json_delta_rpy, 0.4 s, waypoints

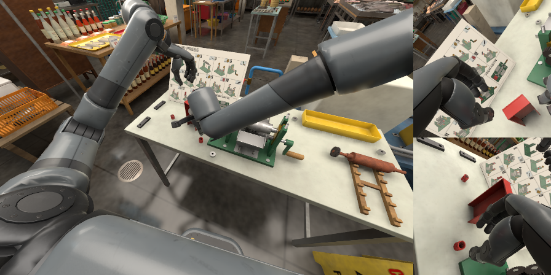R 501 148 899, 7 -11 -99, 84 54 0, 35, tips 17 21 124, 26 72 125, 6 72 125, -13 40 67. L 609 229 1040, 0 0 -100, -82 57 0, 30, tips 17 -24 123, 26 -70 125, 6 -70 125, -15 -69 121. Base. Head 14 50. Camera 125 19 1311, 62 16 -77, 25 -97 0

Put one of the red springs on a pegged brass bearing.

{"right": {"position": {"x": 1.9, "y": -3.5, "z": -72.1}, "rotation": {"roll": -0.4, "pitch": -0.2, "yaw": -0.5}, "thumb": {"thumb_x": 0.3, "thumb_y": 0.5, "thumb_z": -0.5}, "index": {"index_x": 0.2, "index_y": -0.6, "index_z": -0.5}, "middle": {"middle_x": 0.0, "middle_y": 0.2, "middle_z": 0.1}, "ring": {"ring_x": 0.1, "ring_y": 0.0, "ring_z": -0.2}}, "left": {"position": {"x": -0.5, "y": -0.2, "z": 0.4}, "thumb": {"thumb_x": -0.1, "thumb_y": 0.6, "thumb_z": -0.5}, "index": {"index_x": -0.2, "index_y": -0.1, "index_z": 0.0}, "middle": {"middle_x": 0.0, "middle_y": -0.1, "middle_z": 0.0}, "ring": {"ring_x": 0.4, "ring_y": -0.1, "ring_z": 0.0}}}
